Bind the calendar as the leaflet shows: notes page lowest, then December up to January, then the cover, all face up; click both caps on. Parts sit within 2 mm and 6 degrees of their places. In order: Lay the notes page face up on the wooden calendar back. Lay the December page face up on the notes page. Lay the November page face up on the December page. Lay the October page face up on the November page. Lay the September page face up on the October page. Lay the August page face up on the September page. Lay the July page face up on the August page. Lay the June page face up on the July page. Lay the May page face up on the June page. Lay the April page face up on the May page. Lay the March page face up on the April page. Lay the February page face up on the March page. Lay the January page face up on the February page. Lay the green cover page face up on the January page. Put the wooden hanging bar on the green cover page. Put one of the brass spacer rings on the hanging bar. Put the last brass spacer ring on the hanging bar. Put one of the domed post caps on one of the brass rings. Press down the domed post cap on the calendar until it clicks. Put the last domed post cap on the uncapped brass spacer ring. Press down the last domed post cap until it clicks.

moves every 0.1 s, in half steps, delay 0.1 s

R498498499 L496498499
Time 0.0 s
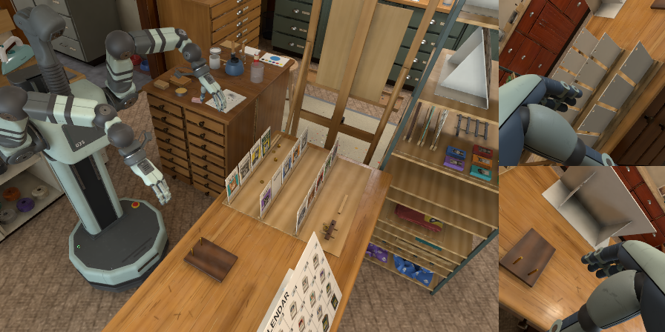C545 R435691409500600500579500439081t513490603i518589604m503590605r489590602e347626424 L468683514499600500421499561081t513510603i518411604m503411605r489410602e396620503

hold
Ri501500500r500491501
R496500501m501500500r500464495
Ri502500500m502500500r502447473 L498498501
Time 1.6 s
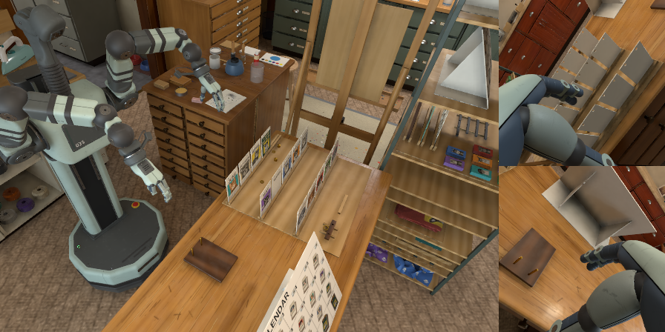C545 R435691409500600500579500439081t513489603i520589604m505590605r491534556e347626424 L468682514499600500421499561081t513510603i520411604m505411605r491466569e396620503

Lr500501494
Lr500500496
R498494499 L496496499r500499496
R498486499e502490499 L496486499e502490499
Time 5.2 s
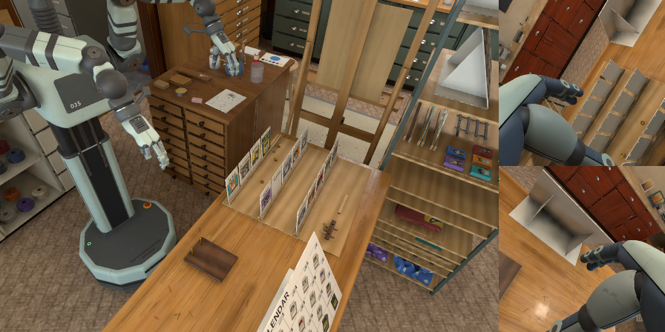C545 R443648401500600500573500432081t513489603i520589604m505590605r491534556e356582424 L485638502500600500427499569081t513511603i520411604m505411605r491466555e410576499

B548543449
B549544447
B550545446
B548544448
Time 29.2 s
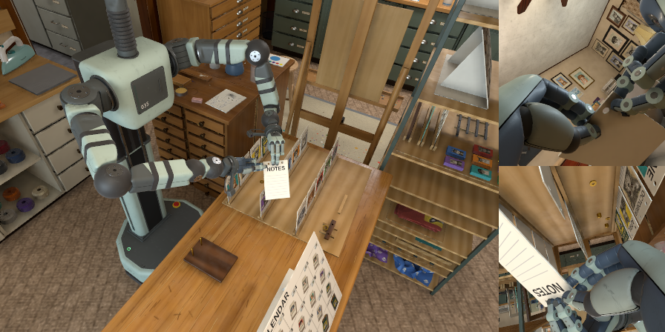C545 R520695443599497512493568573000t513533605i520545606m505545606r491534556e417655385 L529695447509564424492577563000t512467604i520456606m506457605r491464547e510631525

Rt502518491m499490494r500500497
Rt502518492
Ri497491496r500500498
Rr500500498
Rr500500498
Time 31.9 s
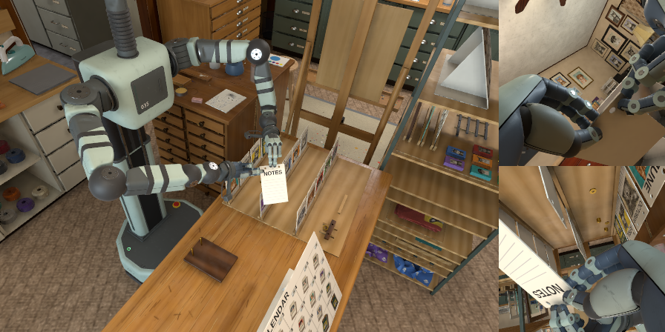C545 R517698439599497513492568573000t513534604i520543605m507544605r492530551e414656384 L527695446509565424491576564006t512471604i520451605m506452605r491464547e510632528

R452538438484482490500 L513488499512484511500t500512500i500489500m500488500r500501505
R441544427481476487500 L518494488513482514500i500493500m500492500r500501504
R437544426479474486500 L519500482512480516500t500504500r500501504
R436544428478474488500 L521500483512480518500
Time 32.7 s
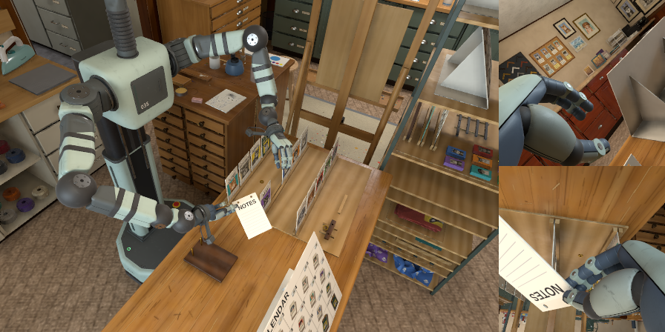C545 R494716411588490546485587547000t513534604i520543605m507544605r492530551e397655377 L535695443512579439459559569033t512484605i520438605m506438605r491467555e507619526

R440542430478474488500 L521502485512480516500
R442540431478474488500 L523504483512480516500
R442542429479474486500 L525508484514480516500
R442540429479474486500 L525518484514480516500
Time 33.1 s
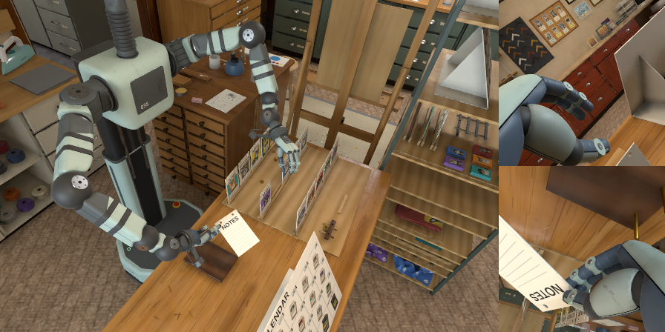C545 R481725396577491564486595530000t513534604i520543605m507544605r492530551e395655376 L540696439510585449442547567033t512483605i520438605m506438605r491467555e505614522

R440542430478474488500 L525526482512480516500
R443540431478474488500 L525530482512480516500
R443540433478474488500 L527530482512480516500
R451538442482478489500 L525530484513482514500
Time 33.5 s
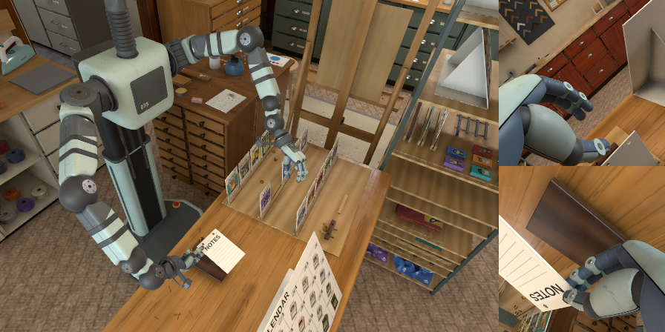C545 R468735381562496578491599512000t513534604i520543605m507544605r492530551e397660378 L546702435506591458428533561033t512483605i520438605m506438605r491467555e503615515

R455540449484480490500 L524528486511484513500
R467538467487486493500 L525528484511484513500
R485530488493494496500 L527532482512482516500
R493520502e538560551 L525538484511482513500
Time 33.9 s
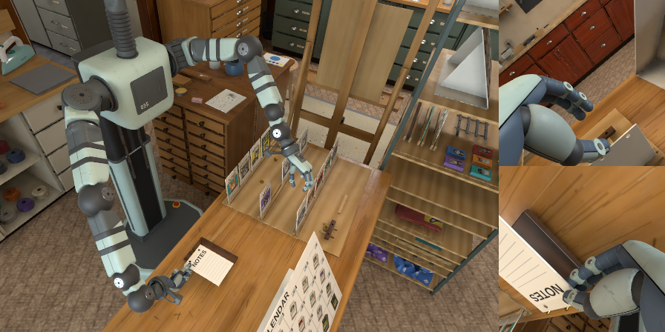C545 R460744371551501586497600501000t513534604i520543605m507544605r492530551e402673385 L552709431501594467418519554033t512483605i520438605m506438605r491467555e502620508

Re522528528 L520544489508486510500
L512544495507490506500
L502536501503496503500
L498520501
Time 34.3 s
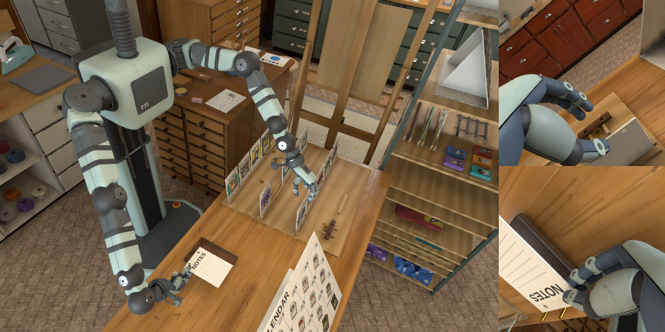C545 R460746371551501586497600500000t513534604i520543605m507544605r492530551e406681392 L555718429497596473412510547033t512483605i520438605m506438605r491467555e501630500

L499508504
hold
hold
hold
hold
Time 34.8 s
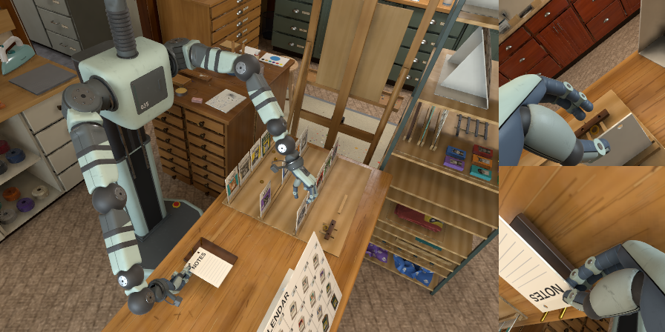C545 R460746371551501586497600500000t513534604i520543605m507544605r492530551e406681391 L555720429496596473412510547033t512483605i520438605m506438605r491467555e501633500

hold
R500494508e502492494 L498498506
R500492508e500490492
Re502494494
hold
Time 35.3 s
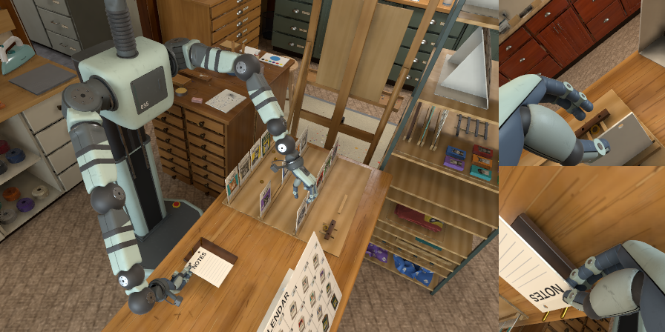C545 R460745371551501586497600500000t513534604i520543605m507544605r492530551e406680390 L555720429497596473412510547033t512483605i520438605m506438605r491467555e501633500

R498496506
Re499498498 L497500503t500496500i500502500m500501500
R499494512497500503500e477470469 L499508504t500493500i500505500m500505500
R499488520495500503500e463442451 L501514502
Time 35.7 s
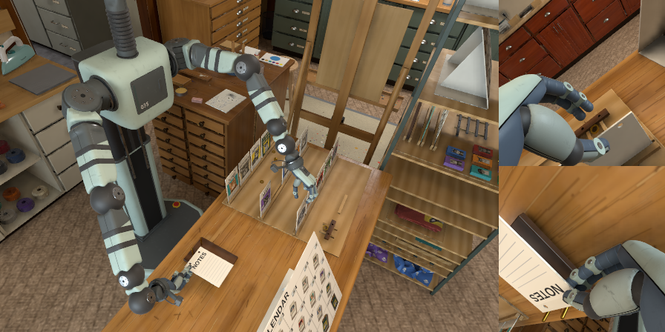C545 R461746372551502586497600500000t513534604i520543605m507544605r492530551e406679390 L555721429496596473412510547030t512482605i520439605m506439605r491467555e501633500

R499484529493502502500e470432455 L501520502t500494500i500505500m500505500
R501482537489502503500 L501526502t500495500i500505500m500505500
R499480545488502505500 L503532503t500496500i500505500m500505500
R496486548492502506500 L503528503t500495500i500505500m500505500
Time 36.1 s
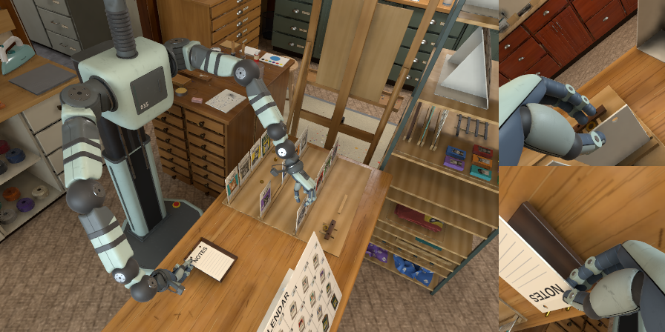C545 R461743377552508585494600494000t513534604i520543605m507544605r492530551e399664380 L556726429496596473412510547016t513474605i520446605m506446605r491467555e501637499

R494496548495502503500 L501520502t500495500i500505500m500505500
R494500538 Lt500495500i500505500m500505500
R493500525 Lt500495500i500505500m500505500
R496500514 Lt500495500i500506500m500505500
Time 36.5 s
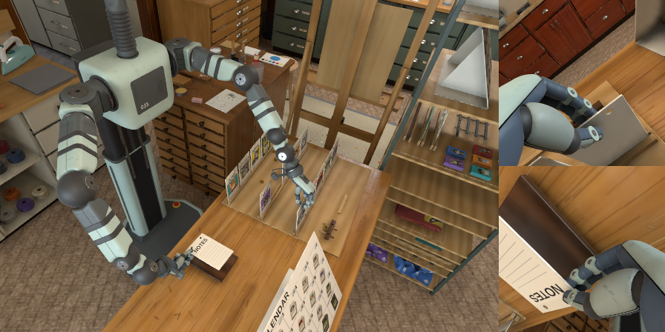C545 R460742385553512584492599491000t513534604i520543605m507544605r492530551e398654377 L556730429496596473412510547005t513469605i520452606m506452605r491467555e501642498

R498504506 Lt500495500i500506500m500505500
Lt500496498i499502499m499502499
R501502502 L499500504t501490496i498504498m499503498r500499498
R501504502 Lt502484493i498506496m499505496r500500497
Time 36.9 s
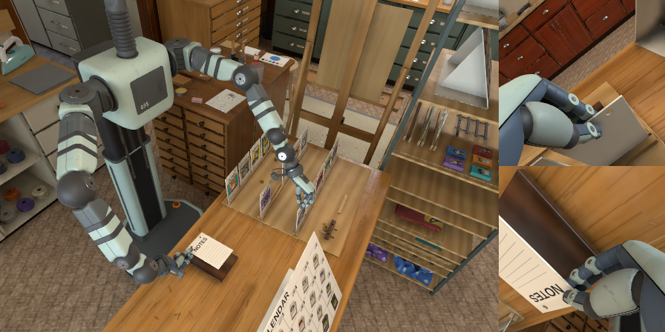C545 R460743386553512584492599491000t513534604i520543605m507544605r492530551e398655377 L556730429497596473412510547000t512467605i520456606m505455605r491466555e501642498

R499506504 Lt502483493m500506497
R499506504 Lt502482493i498508496m500507497r500500498
R499508504 Lt502484494r500500498
R499512504 Lr500500498
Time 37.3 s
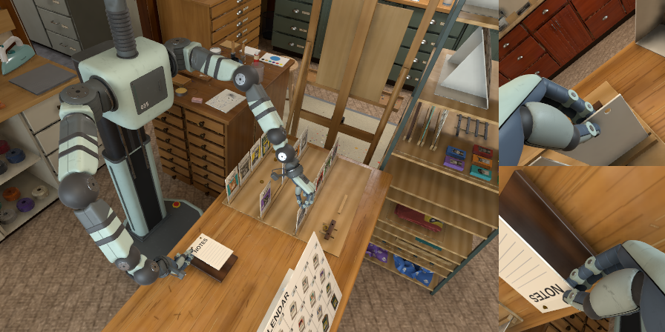C545 R460745386553512584492599491000t513534604i520543605m507544605r492530551e398656378 L556730429497596473412510547000t513465604i520455605m506455605r491466552e501642498

R499512502
R497512503 Lr500499498
R499508502
hold
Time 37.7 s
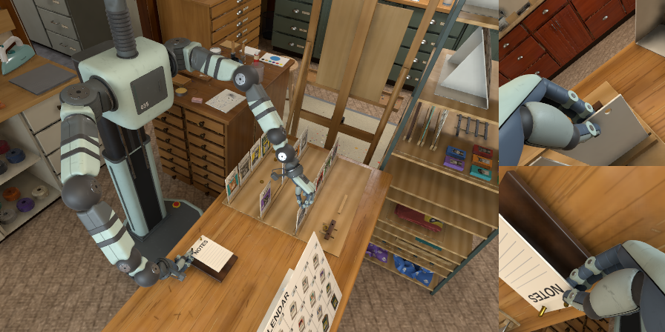C545 R460748386553512584492599491000t513534604i520543605m507544605r492530551e399659378 L556730429497596473412510547000t513465604i520455606m506455605r491466550e501642498

R499498504 Lr500499498
hold
hold
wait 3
R497500503
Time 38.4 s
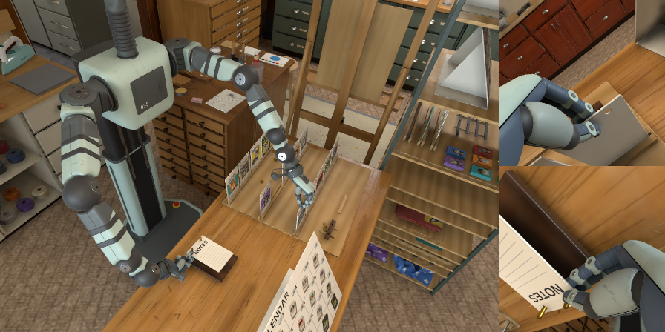C545 R460748386553512584492599491000t513534604i520543605m507544605r492530551e399660379 L556730429497596473412510547000t513465604i520455606m506455605r491464547e501642498

hold
hold
L499496504
Rt501508497i499496498m499496498 L497486505
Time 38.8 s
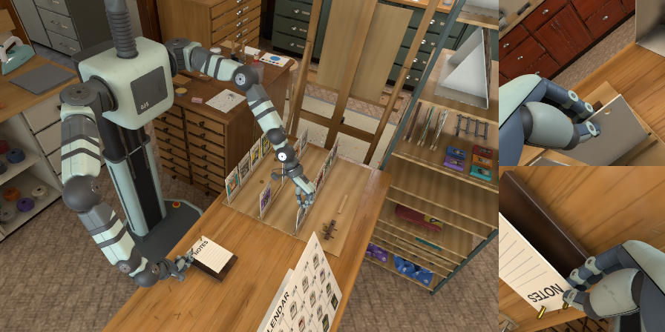C545 R460749386553512584492599491000t513534604i520543605m507544605r492530551e399660379 L556730429497596473412510547000t513465604i520455606m506455605r491464547e501642498

Rt500499500i500501500m500500501 L497474505
R499496502m500501500 L495458505498502499500
L492446508497504497500
R499494504t500500499i500500499m500501500 L489432510495508497500
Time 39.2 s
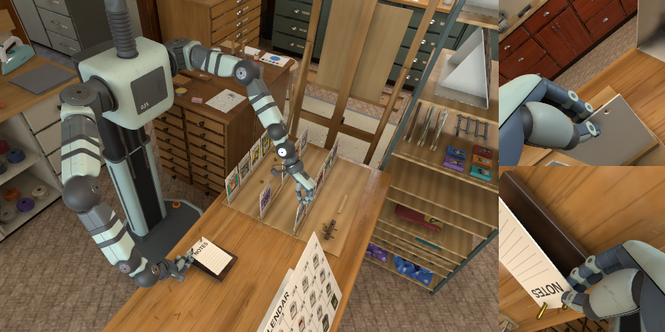C545 R460749386553512584492599491000t513532604i521545605m507545605r492530551e399660379 L556724429497596472413511548000t513465604i520455606m506455605r491464547e501637499

R499494504t500499500i500501500m500502500 L487424511493512496500t501484494m498508496r500499499
R498492499t500495500i500506500m500506500r500500501 L486420513491514494500
R499492496t499494501i500508500m500508500r500502503 L484418512489514493500
R499492487i499508499m499506500 L484420512489514493500
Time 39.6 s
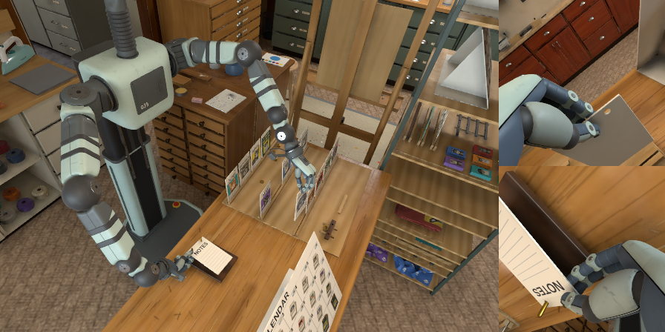C545 R460748386553512584492599491007t513529604i521549605m507549605r492530551e399659378 L553708431498594467418518554000t512465605i520455606m504455605r491464547e502623505

R498490483r500502503 L484420512489514493500
R496486474t500499500i499500500m499500500r500502502 L484422512487516493500
R499478473502502501500 L482430514487518493500
R517466506507510504500 L481456518486518492500e507488543
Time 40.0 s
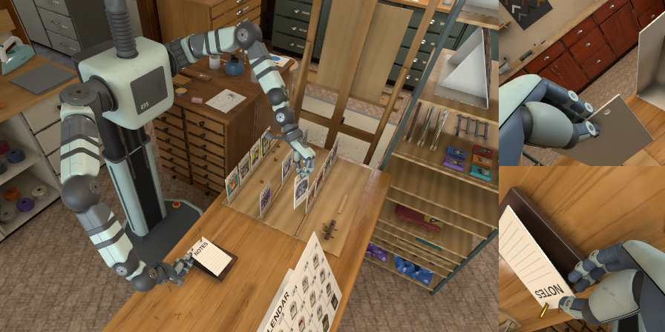C545 R459746381553512584492599491015t513526605i520554605m506553605r492533555e398660378 L550691432500591459425527561000t512465605i520455606m504455605r491464546e501612514

R539454547515520506500 L478482519484520490500e516508541
R551448573518526509500 L478502521484522490500
R554444578520530509500 L480508522484522490500
R554444578522530510500 L476512521484522492500
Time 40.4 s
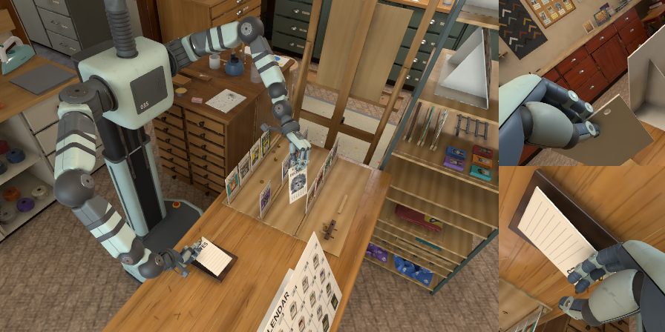C545 R468736390565506576487599504015t513526605i520553605m505553605r492534555e397653377 L546688436499586450438539568000t512465605i520455606m504455605r491464546e503610522

R552444578522530510500 L476510521484522492500
R552444578520528509500 L477510519484522490500
R554442578521530508500 L477510519484522490500
R554444576521530508500 L478510521484520490500
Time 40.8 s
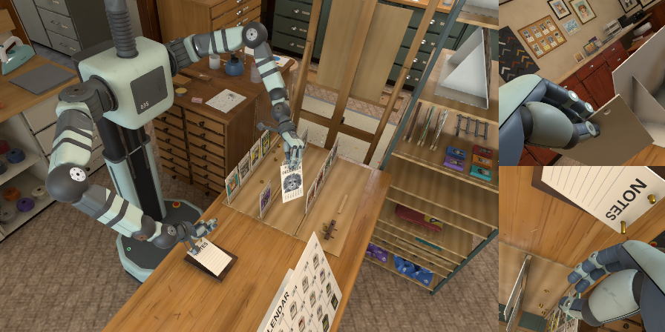C545 R480724406580500560483596523015t513526605i520553605m505553605r492534555e395647375 L541690439497580440452551571000t512465605i520455606m504455605r491464546e507617528

R553444576522528510500 L476510521484520490500
R554444578522528510500 L477510519484522490500
R554442578521530508500 L477510519484522490500
R554444578521530508500 L478510519484522490500
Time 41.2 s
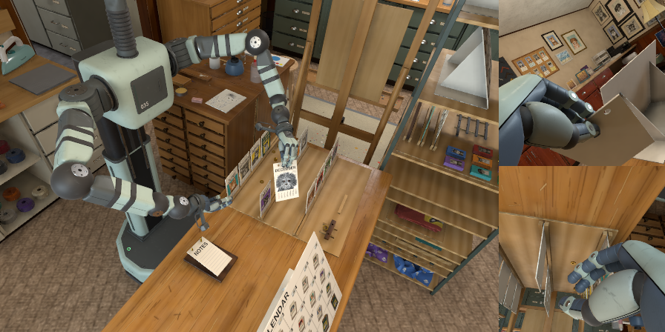C545 R492712422591497541484589542015t513526605i520553605m505553605r492534555e398646376 L536692442493573432468563571000t512465605i520455606m504455605r491464546e509625531

R554444578522530510500 L477510519484522490500
R554444576522530510500 L477510517484522490500
R555444574521528508500 L477508517486520490500
R551460557515520506500 L480506513487516493500
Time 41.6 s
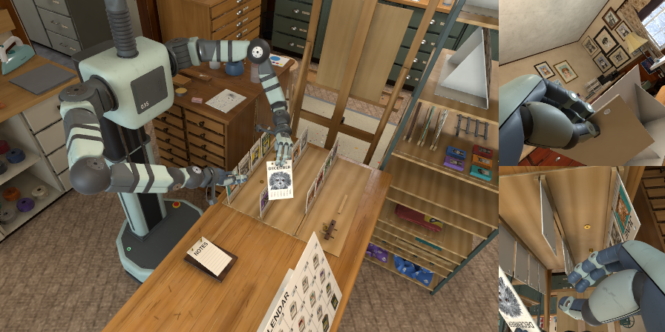C545 R505700437598499520489580559015t513526605i520553605m505553605r492534555e408645379 L532694446487566426484572567000t512465605i520455606m504455605r491464546e511634533

R546474537509512504500 L483504510489514495500
R527488515504506501500 L488502505495508497500
Lt501485494
R496498499 L496498499
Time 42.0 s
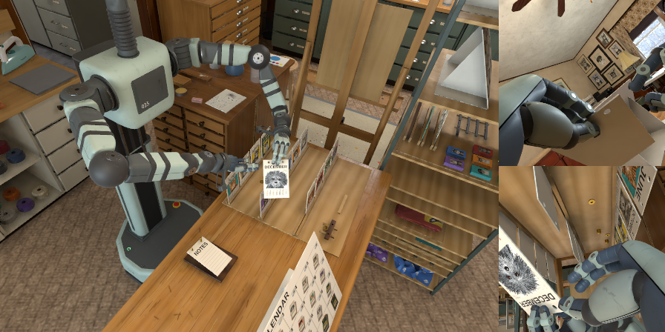C545 R513696444599500512492576564015t513526605i520553605m505553605r492534555e417644384 L529695448483562423492577564000t512465605i520455606m504455605r491464546e511639533

hold
hold
hold
R498500499
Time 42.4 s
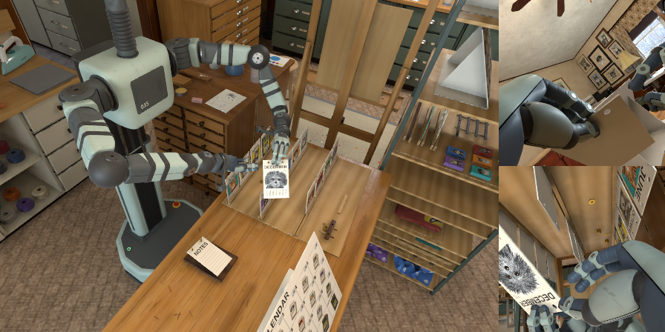C545 R513696444599500512492576564015t513526605i520553605m505553605r492534555e417644384 L529695448483562423492577564000t512465605i520455606m504455605r491464546e511639533

R497502497 L496498499
hold
hold
L496498499
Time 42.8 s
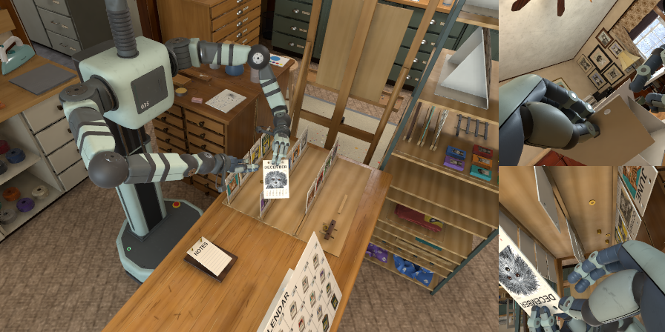C545 R513696443599500512492576564015t513526605i520553605m505553605r492534555e417644384 L529695448483562423492576564000t512465605i520455606m504455605r491464546e511639533

hold
R506494502504502501500
R520488503512506501500
R528488505514506502500
R530492504
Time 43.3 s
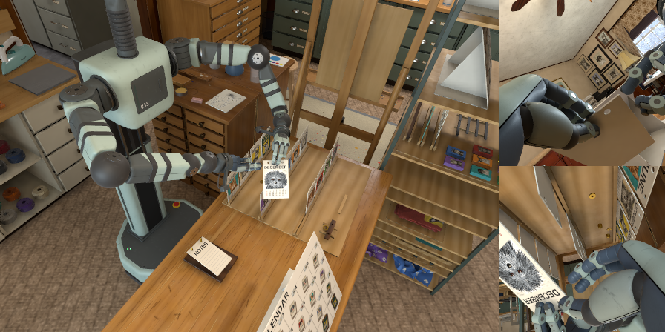C545 R516695444600500510493573568015t513526605i520553605m505553605r492534555e418644385 L529695447483562423492576564000t512465605i520455606m504455605r491464546e511639533

R522496504
R510498503
hold
hold
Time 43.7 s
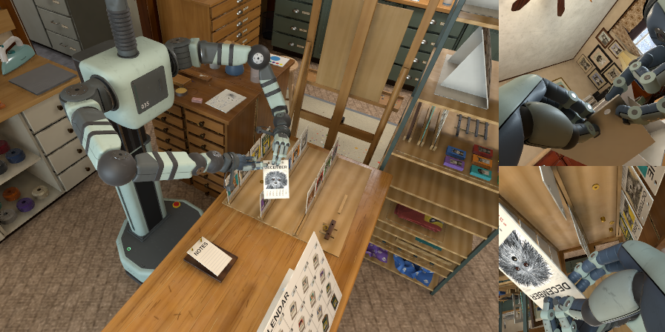C545 R520694444600500509493571570015t513526605i520553605m505553605r492534555e421645387 L529695447483562423492576564000t512465605i520455606m504455605r491464546e511639533

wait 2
R496498499
hold
R496496499
hold
Lt500485494i498509496
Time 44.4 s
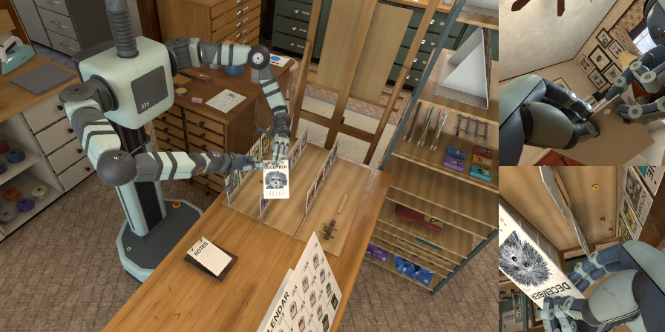C545 R520694444600500509493572570015t513526605i520553605m505553605r492534555e421645387 L529695447483562423492577564000t512465605i520455606m504455605r491464546e511639533

hold
Rt500504500i500498500m500497500
Rt500505500i500496500m500495500
Rt500505500m500495500
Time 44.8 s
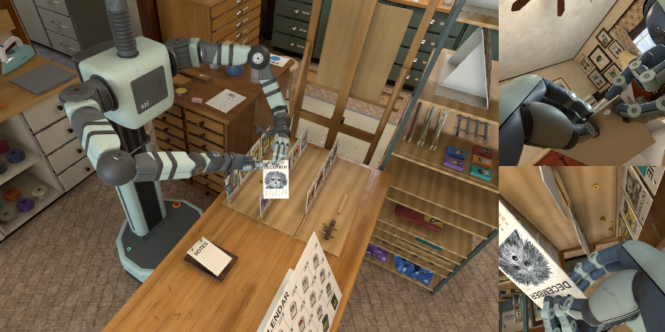C545 R520694444600500509493572570013t513527605i520553605m505552605r492534555e421645387 L529695447483562423492577564000t511465605i519456605m504455605r491464546e511639533

Rt500505500i500496500m500495500
Rt500505500i500496500m500501500
Rt500505500i500496500m500501500
Rt500504500i500495500
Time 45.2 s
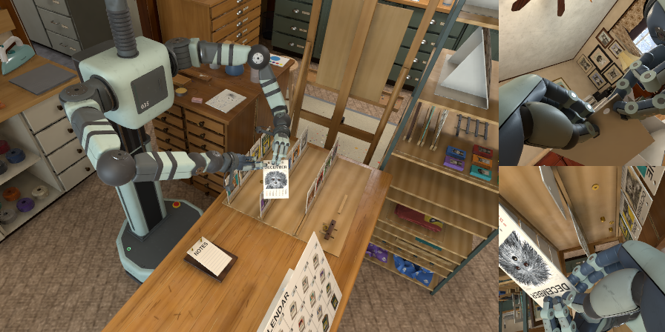C545 R520694444600500509493572570003t513533605i520548605m505548606r492534555e421645387 L529695447483562423492577564000t511465605i520455605m504455605r491464546e511639533

Rt500503499i500499499m500497499
Rt501509496i499496498m499493498r500500498
Rt502516492i498493496m499490496
Rt502518491i498491496m499491495r500500497
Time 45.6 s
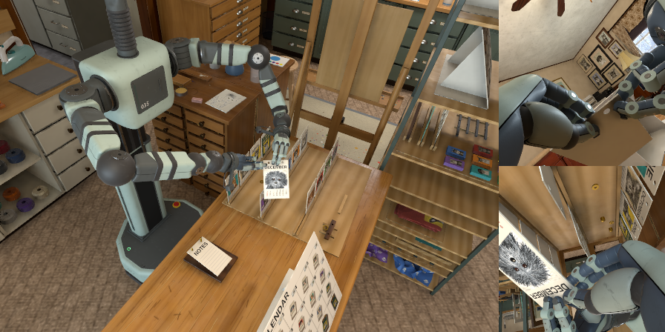C545 R520694444600500509493571570000t513536604i520547605m505547605r492534555e421645387 L529695447483562423492577564000t511465605i520455605m504455605r491464546e511639533

Ri498491496m500491495
Rr500500498
Rr500497499
hold
hold
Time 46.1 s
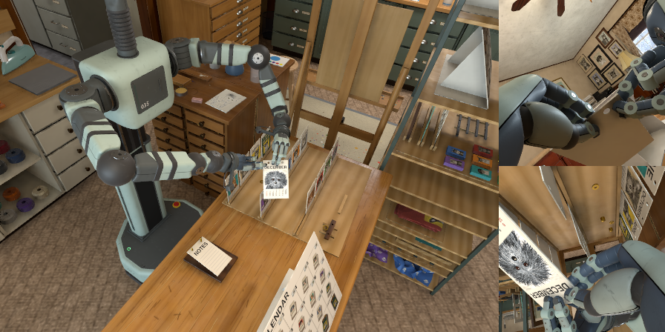C545 R520694444600500509493572570000t513537604i520546605m506546605r492532551e421645387 L529695447483562423492577564000t511465605i520455605m504455605r491464546e511639533

Rr500498501
hold
Rr500498502
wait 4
R495500497 L494500498t500492497i499505498m500504498
R493502494 L493502496t499500500i500501500m500501500
R489504493 L491504494t500501500i500499500m500499500
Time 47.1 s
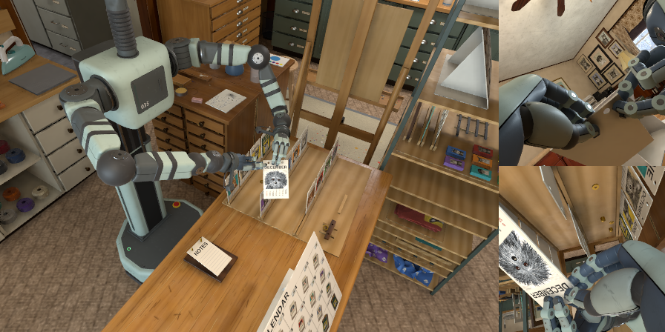C545 R520694444600500509493572570000t513537604i520546605m506546605r492529553e421645387 L529695447483562423492577564000t511465605i520455606m504455605r491464546e511639533

R490504491 L490504491
R490506491 L489502493t500501500i500499500m500499500
R488506489 L491500496m500499500
R488510484 L496490509t500505499i500495499m500495499
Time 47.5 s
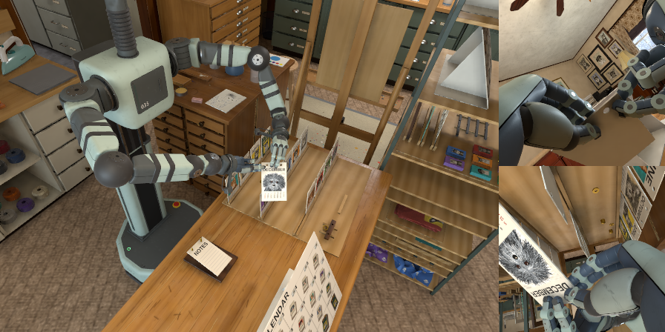C545 R518695442600500509493572570000t513537604i520546605m506546605r492529553e419645386 L528696446483562423492576564001t512467605i520453606m504454606r491464546e511640532

R482518475498498499500 L503482528502498501500t500508499i500492499m500492499r500501504
R467530454491488496500 L515482552508488502500t501511500i500489499m501490500
R450538437484478492500 L524490566515480504500t501512500i500489500m501489500r500501504
R440542429480472491500 L529496572519476505500t501510500m501491500r500501504
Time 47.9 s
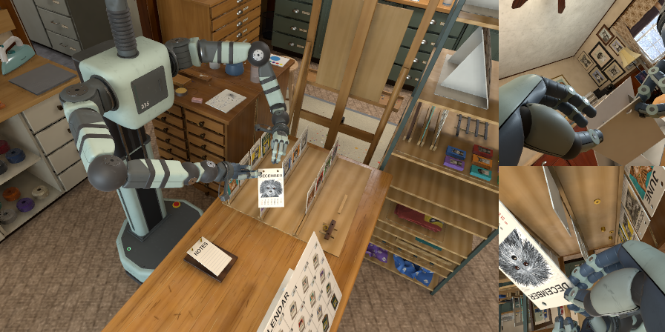C545 R514700436599500513492574567000t513537604i520546605m506546605r492529553e415646383 L529694451486564424489575565016t512474604i520445605m504446605r491464549e511635536

R438540428478470490500 L529498572521474506500t500506500m501495500r500501504
R441540427478470490500 L531500570521474508500r500501504
R441542427478472490500 L531500570521474508500t500501500
R442540429478472490500 L531502570521474506500
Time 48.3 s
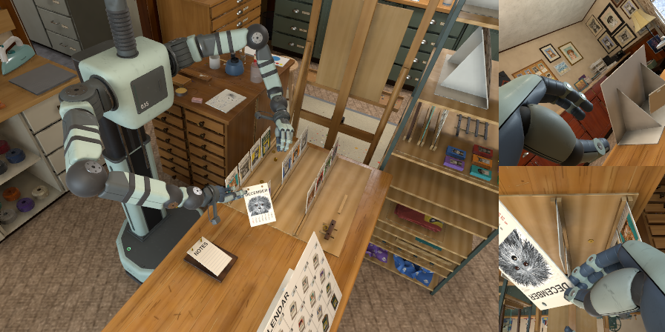C545 R502709421594496534485584552000t513537604i520546605m506546605r492529553e405646378 L536694467496574433473564572033t512483604i520438605m505438605r491466554e509624546

R442540429478470490500 L531500570521472506500
R440540429477470492500 L531500570521472506500
R440540429475472491500 L531502570521474506500
R442538429476472490500 L533504571521474506500
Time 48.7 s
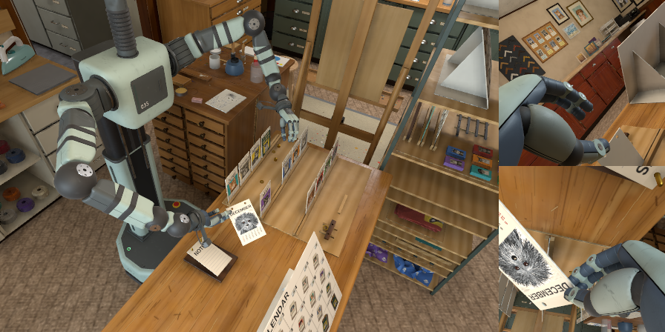C545 R489718406584497554482592534000t513537604i520546605m506546605r492529553e399646376 L544695482504583445455551574033t512483604i520438605m506438605r491466555e504615553

R442540429478470490500 L535508573521474506500
R444540430478472490500 L536520576519474505500
R443540431478472490500 L537528578519474505500
R443538431478472490500 L537532580519474507500
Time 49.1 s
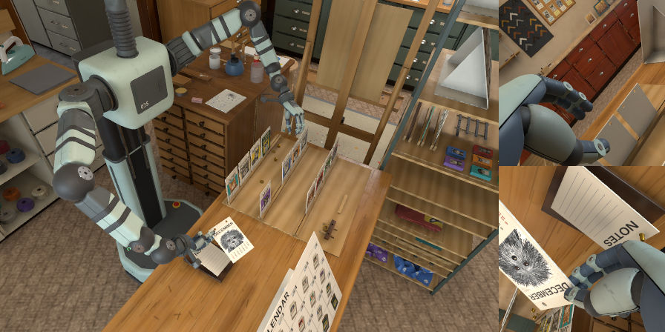C545 R477727391571502570484598513000t513537604i520546605m506546605r492529553e399648376 L551698498510591460439538570033t512483604i520438605m506438605r491466555e501609556

R443538431477470492500 L539532580521474508500
R445542434477472492500 L538534582521474506500
R451544442482476491500 L539532580519476505500
R466542462489484495500 L538534582519476505500e506516502
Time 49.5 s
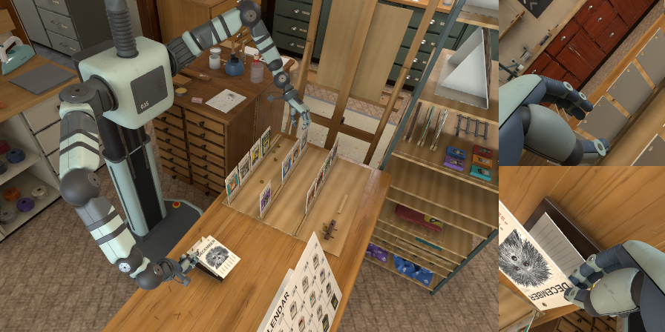C545 R465736377555511583489599494000t513537604i520546605m506546605r492529553e400655378 L560705516511596475425524562033t512483604i520438605m506438605r491466555e501609556

R487534488494494498500 L537534578519476505500
R496518501 L532540568517478505500
L525546554514482504500
R499500502 L514544533510490503500
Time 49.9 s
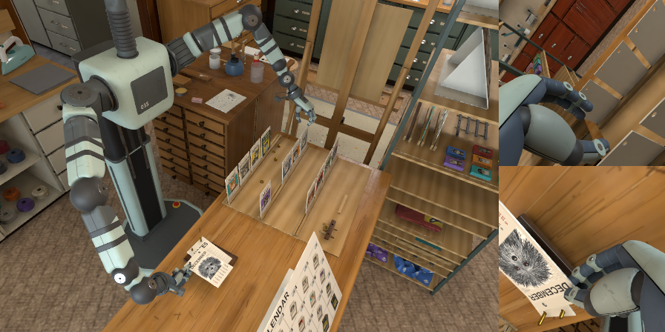C545 R460743372549515586492599488000t513537604i520546605m506546605r492529553e401664381 L568714532510599490415513551033t512483604i520438605m506438605r491466555e503613556

L503534511504496499500
R498498501 L498520501
hold
hold
